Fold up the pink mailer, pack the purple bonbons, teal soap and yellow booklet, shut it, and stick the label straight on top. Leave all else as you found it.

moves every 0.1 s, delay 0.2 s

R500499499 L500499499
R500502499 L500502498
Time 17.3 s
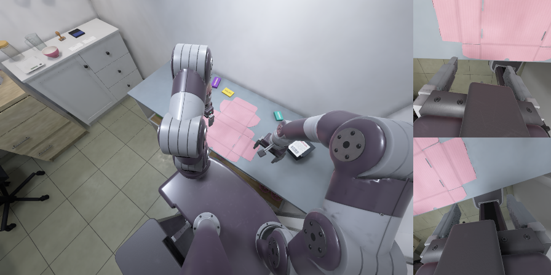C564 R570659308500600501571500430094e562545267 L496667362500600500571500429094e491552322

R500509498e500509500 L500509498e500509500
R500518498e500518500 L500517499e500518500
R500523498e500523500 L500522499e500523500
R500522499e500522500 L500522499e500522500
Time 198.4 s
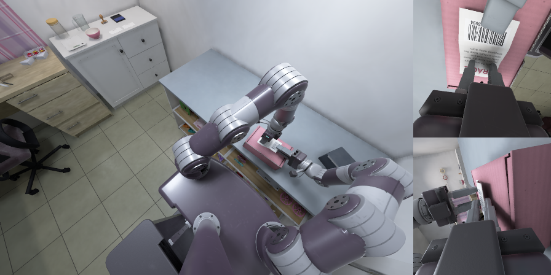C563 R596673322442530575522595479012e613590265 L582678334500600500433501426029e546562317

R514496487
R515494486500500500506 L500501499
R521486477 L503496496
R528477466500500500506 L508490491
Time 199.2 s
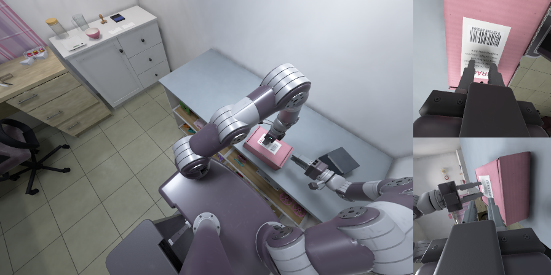C564 R611664305442530576522595478025e620583250 L585676330500600500433500426030e547561314

R518483477 L499509500
R505492492 L499502501
L502496496
L507490492
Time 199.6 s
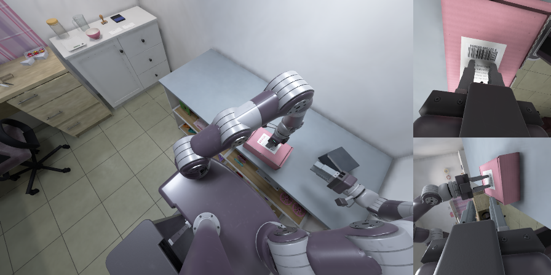C563 R622654291442531576522595478031e622577238 L589678328500600501433501426030e549564313

L514491486
R499499499 L517497482
L512505488
L504510496
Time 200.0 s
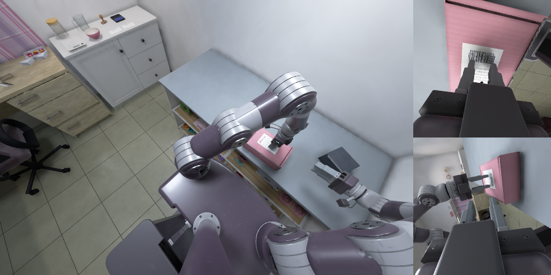C564 R622653291442531576522595478031e622576238 L592676324500600500433500426030e550564310

L499508500
L497499501
L493479504500500500503
L487459509500500500506
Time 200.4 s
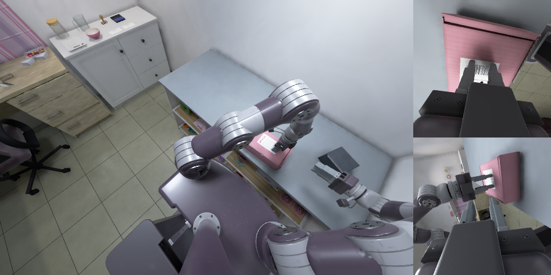C563 R622654291442530576522595478031e622577238 L595678321500600500433500426029e552567309

L472458519
L458470529500500500505
L452477534
L451479535500500501505
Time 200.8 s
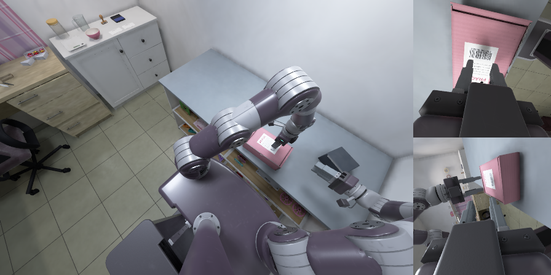C563 R622654291442530576521595478031e622577238 L590666325501600501433501426036e545556310

L450479535
L450478535500500501504
L451478534
L453480533
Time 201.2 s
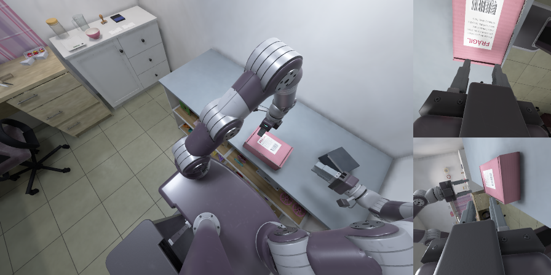C563 R622654291442530575521595478031e622577238 L571657339501600500433501426046e531546316

L469488521
L487495508
hold
hold
